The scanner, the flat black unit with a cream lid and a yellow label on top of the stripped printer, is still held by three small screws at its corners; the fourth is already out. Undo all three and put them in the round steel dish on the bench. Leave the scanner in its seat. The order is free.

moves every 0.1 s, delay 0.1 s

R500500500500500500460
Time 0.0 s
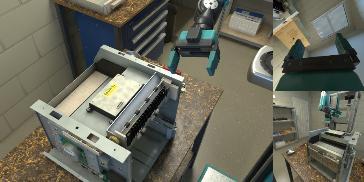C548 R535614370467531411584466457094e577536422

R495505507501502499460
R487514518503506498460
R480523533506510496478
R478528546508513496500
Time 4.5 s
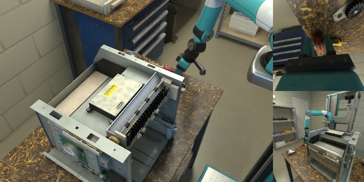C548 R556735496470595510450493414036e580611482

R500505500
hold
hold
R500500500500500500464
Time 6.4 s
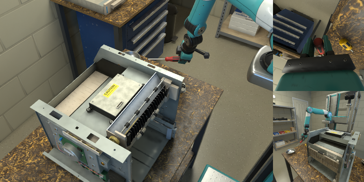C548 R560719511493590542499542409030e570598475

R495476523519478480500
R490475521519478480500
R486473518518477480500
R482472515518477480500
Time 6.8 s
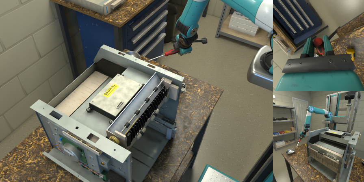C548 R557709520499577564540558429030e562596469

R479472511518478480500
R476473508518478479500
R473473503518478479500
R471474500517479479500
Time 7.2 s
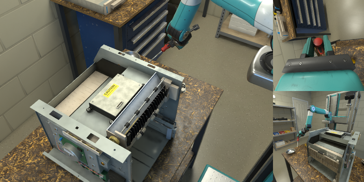C548 R547698523496559581575555463030e554597462

R468477495517479478500
R468480491517479478500
R468483486516480478500
R467485482517480478500
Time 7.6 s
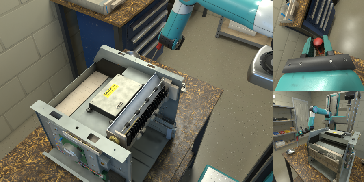C548 R534689519486541590594533500030e546600452

R465488479518480477500
R469492481517482479500
R479501487512488486500
R489512493506494493500
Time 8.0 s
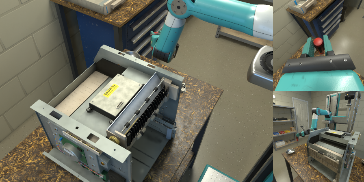C548 R522686512473526593596502527030e539608444

R497515498
R500513499
R501507500
hold
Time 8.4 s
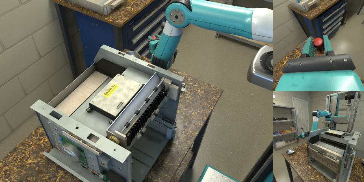C548 R521691511472525593596500529030e539614443

hold
R500502500500500500507
R500504500499500500500
R500505501493500498500
R501506501486500496500
R502507499481500495500
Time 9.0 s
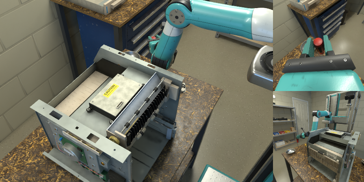C548 R521692512472529591596500529031e540608445

R502506498481500495507
R501506499481500495500
R501506499481500494500
R501505499481500494500
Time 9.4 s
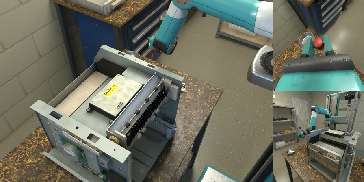C548 R521693512476553581596500529031e545595450

R501505498481500495500
R501504499482500495500
R500503499482499495500
R500503500482499495500
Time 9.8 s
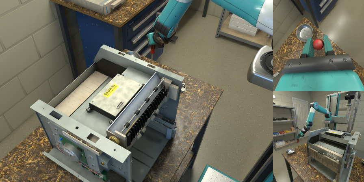C548 R521694511481573565596500529030e551587454

R500503500482500495507
R500502499483500495500
R500502499483500495507
R500502500482500496507
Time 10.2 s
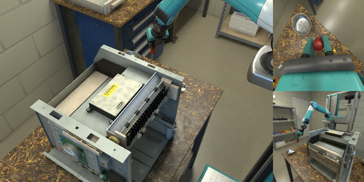C548 R521695511487589545596500529027e555585459

R500502500482500496500
R500503499482500495500
R500503498482500495500
R500503499482500495500
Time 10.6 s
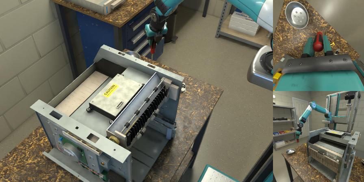C548 R521696510494598521596500529027e558588463

R501503499483500496500
R501503500489500497500
R501502499495500499500
hold
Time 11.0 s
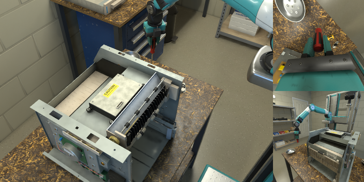C548 R522696510499600503596500529027e560592466

hold
R500502500
hold
hold
R500502500500501500490
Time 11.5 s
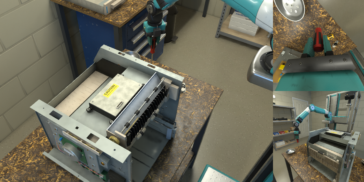C548 R522696510499600502596500529027e560593466

hold
hold
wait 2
R500498499
R499491499
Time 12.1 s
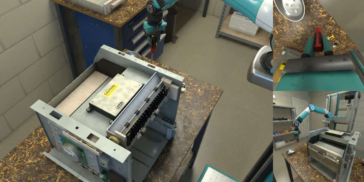C548 R522696510499600502596500529027e560592466

R496480497501501500500
R491471492500502500500
R477466479499504500500
R466468467498505500500
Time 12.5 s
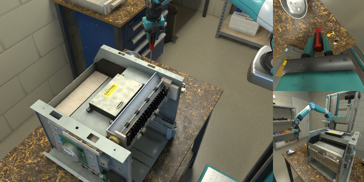C548 R517686506499600502597500526027e559585463

R457471458498505499500
R456473457498504500500
R454474457499503501500
R455473460500503502500
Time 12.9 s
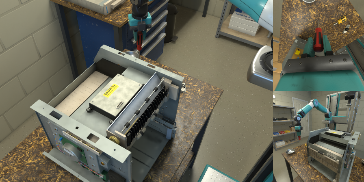C548 R500674488499600500598501520027e552579451

R453473462501504503500
R452471463502506505500
R453467464503509506500
R457462467504512506500
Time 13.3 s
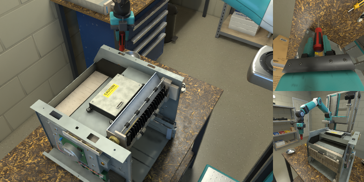C548 R481662473494600503599506511027e546576440

R463453472503518507500
R474447480502524507500
R491440489500530506500
R505437494499534504500
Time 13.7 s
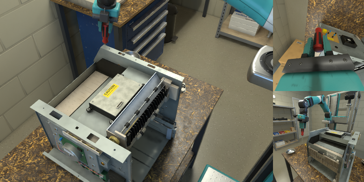C548 R470641463487599509597515480027e546569431

R516435494497534503500
R518439487496530503500
R514442474496526505500
R507447462496521506500
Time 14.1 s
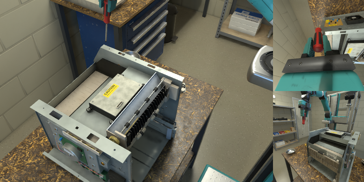C548 R476615458485598510577518439027e555553425

R500459451495516506500
R498468443494514505500
R500487438493514501500
R506503438492516496500
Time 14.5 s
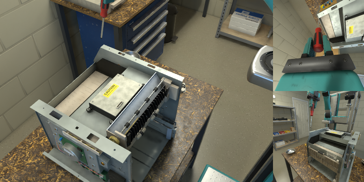C548 R476602435481598506561517422027e562545415

R516517444492519491500
R525523453493521488500
R524519465495520489500
R518509475497515492500
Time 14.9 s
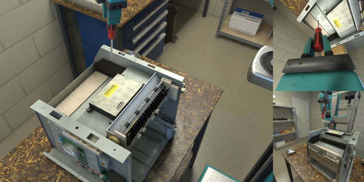C548 R485609416496600501538502407027e563543408

R510502486499508495500
R504501495500503498500
hold
hold
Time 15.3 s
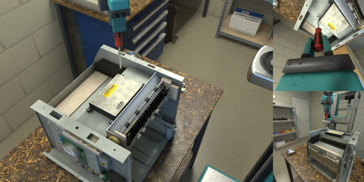C548 R487610412500600500531500405027e563542406

hold
hold
R500499500
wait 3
R501507501
R502514503
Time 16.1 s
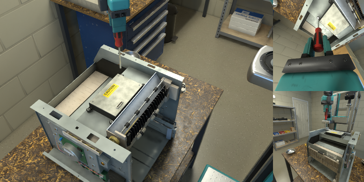C548 R487611412500600500531500405027e563543406

R502515502
R501511501
R500508500
R500506500
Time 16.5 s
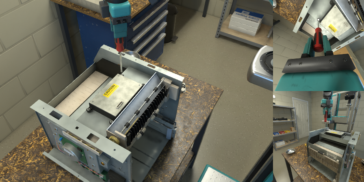C548 R488616413500600500531500405027e562543407

R500505500
R500505500
hold
hold
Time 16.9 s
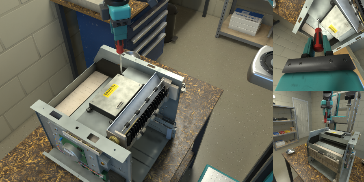C548 R488618413500600500531500405027e562543407

hold
R500505500
R500507500
R500510500
R499512500500499500500
R499512500500489500500
R500512500500478500500
R500512500500470500500
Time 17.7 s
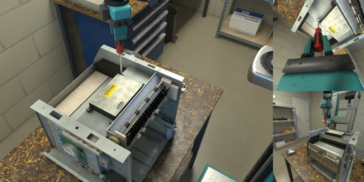C548 R488618413499600500544500410027e562544407

R500512500500465499500
R500512500500458499500
R501512500500452499500
R501512500500447499500
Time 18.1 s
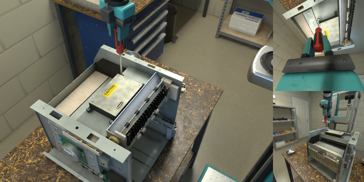C548 R488618413499600500585501447027e562544407

R501512500500445499500
R501511500500444499500
R501508500500443499500
R501506500501442500500
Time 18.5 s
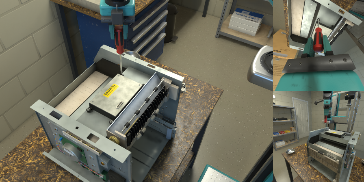C548 R488618413500600500597500524027e562543407

R501503500500444500500
R500503501500444500500
R500503501500444500500
R500503500501446500500
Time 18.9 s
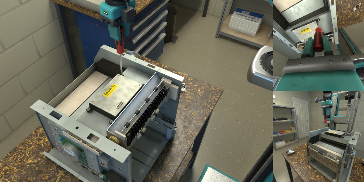C548 R488618413500600499552501585027e562543407

R500503500501451500500
R500503501500469500500
R500503501
hold
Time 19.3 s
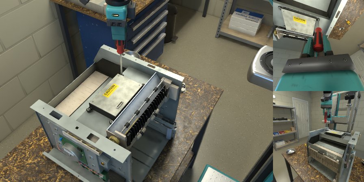C548 R489618413500600500509500600027e562543407

hold
R499503500500478500500
R499503500500456500500
R500503500500445501500
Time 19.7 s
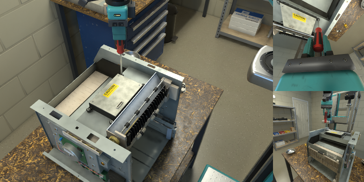C548 R488618413501600500479500598027e562543407

R500503501500445501500
R499503501500445500500
R498503500500444500500
R499503500499444500500
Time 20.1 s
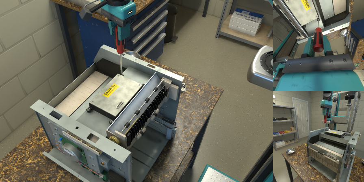C548 R488617413501600501416500555027e562543407

R499503500499444501500
R499503500499444500500
R499503499499444500500
R499503499499444500500
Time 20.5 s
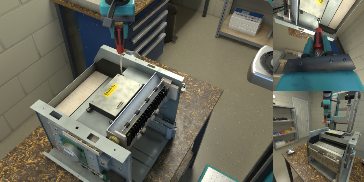C548 R488617414500600501402501479027e562544407

R500503499499445500500
R500503499499445500500
R500503499499447500500
R500503499499467500500
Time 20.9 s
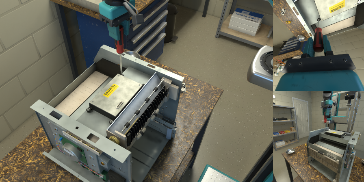C548 R488617413499600501445500417027e562543407

R500503499499487500500
hold
hold
R499499500
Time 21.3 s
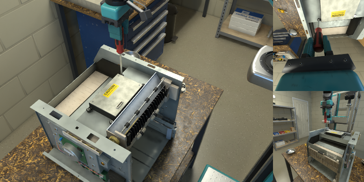C548 R488617413499600501454500411027e562543407

R499496501499503499500
R500495501499523500500
R501497501500545500500
R501499500500557500500
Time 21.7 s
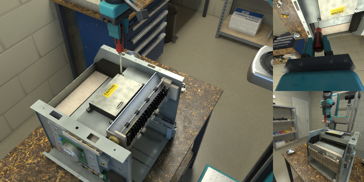C548 R488616414500600500429500430027e562543407

R501500500500559500500
R502500500500559500500
R502500500500559500500
R501500499500559500500
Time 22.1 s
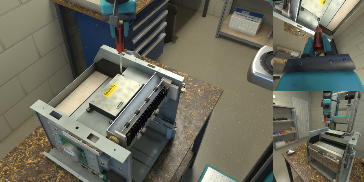C548 R488616414500600500400500506027e563543407

R501500499500559500500
R500500499500559500500
R500500499500560500500
R500499498500559500500
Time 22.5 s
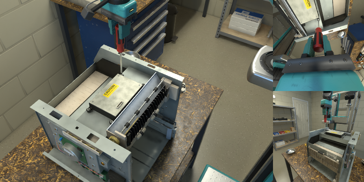C548 R489616413500600500438500579027e563543407

R500499498500559500500
R500500499500558500500
R500500499499559500500
R500500499499560500500
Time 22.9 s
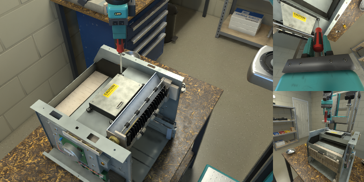C548 R489616413500600500518500598027e563543407

R499499499500559500500
R499500499500560500500
R499500499500558500500
R499500500500559500500
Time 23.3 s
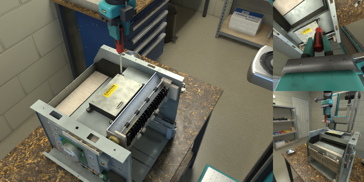C548 R488616412500600500586500551027e563543407

R498499500500559500500
R499500501500560500500
R499500501500559500500
R499500501500559500500
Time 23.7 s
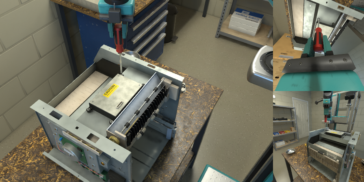C548 R488616413500600500596500471027e562543407

R499499501500560500500
R500500501500560500500
R500500501500556500500
R500500501500536500500
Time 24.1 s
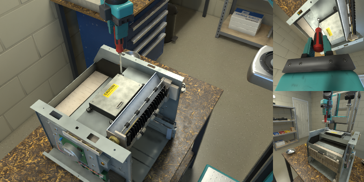C548 R487616413500600500542500409027e562544407

R500500500500513500500
R500501500
R500502500500500500500
R500504500
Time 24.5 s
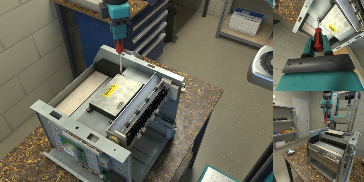C548 R487617413500600500531500405027e562544407

R500505500
hold
R500505500
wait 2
R500502500
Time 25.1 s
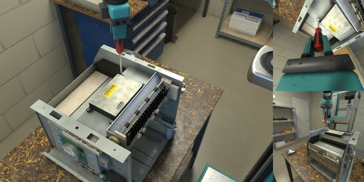C548 R487617413500600500531500405027e562544407

R500499500
hold
R501499500
R501500500
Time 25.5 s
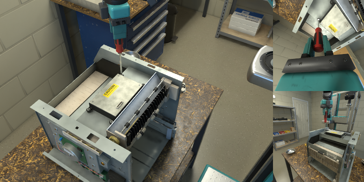C548 R487617413500600500531500405027e562544407

R500502500
R500503500500501500500
R500504500
hold
hold
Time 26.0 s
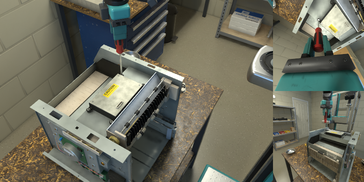C548 R487617413500600500530500405027e562544407

hold
R500503499500476500500
R500503499500453500500
R500503499500441500500
R500502499500440500500
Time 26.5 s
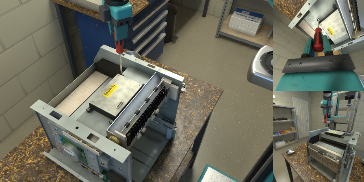C548 R487617413500600500566500425027e562544407

R501502499500440500500
R501503499500440500500
R501502500500440500500
R501502500500440500500
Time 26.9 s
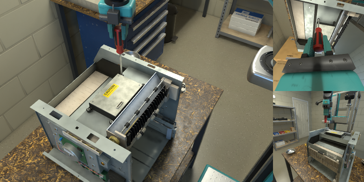C548 R488617412500600500600500500027e562543407

R501502500500440500500
R501503500500440500500
R501502501500440500500
R501502501500441500500
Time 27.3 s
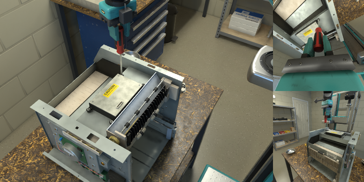C548 R488617412500600500567500575027e563543407

R501502501500439500500
R500503501500440500500
R500502501500440500500
R500502501500440500500
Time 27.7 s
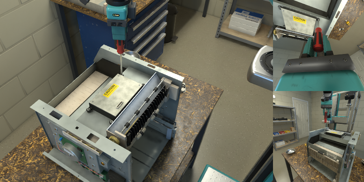C548 R489617413500600500488500599027e563543407

R500502501500440500500
R499503501500440500500
R499502501500439500500
R499502501500439500500
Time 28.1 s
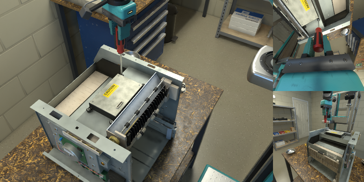C548 R489617413500600500418500557027e563543407

R499502501500440500500
R499502500500441500500
R499502500500441500500
R498502500500440500500
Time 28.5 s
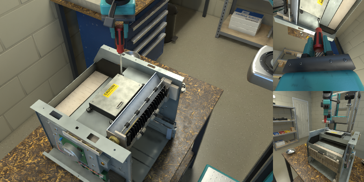C548 R488617414500600500403500475027e562543407

R498502500500441500500
R499502500500443500500
R499503500500463500500
hold
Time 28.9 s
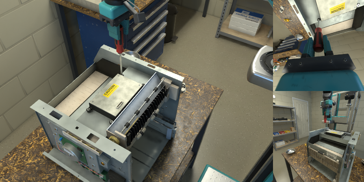C548 R488617414500600500450500414027e562544407

R500503500500497500500
hold
hold
R500499500
